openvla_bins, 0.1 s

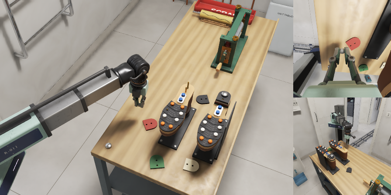R -31 25 1436, 1 65 76, 96 20 -18, 14. Base. Camera 1210, -1 -66 -75

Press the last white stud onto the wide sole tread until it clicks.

140 126 111 128 128 128 0 128 128 128
